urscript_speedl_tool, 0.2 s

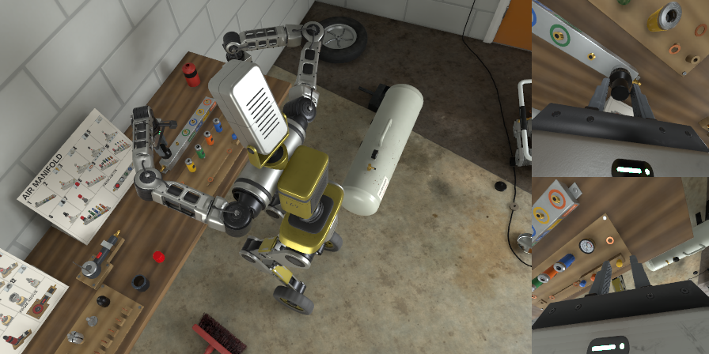R -248 1276 1184, 0 100 0, 73 0 68, 33. L -562 1330 927, 0 100 0, -12 0 -99, 38. Base. Camera 2234, -10 86 50, 99 12 0

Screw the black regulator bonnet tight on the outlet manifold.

speedl(in_tool([0.000, 0.000, 0.000, 0.00, 0.00, 0.00]), a=5) # right
rq_move(178) # right
speedl(in_tool([0.000, -0.001, 0.000, 0.01, -0.01, -2.27]), a=5) # left
rq_move(166) # left
set_base([0.000, 0.000, 0.00])
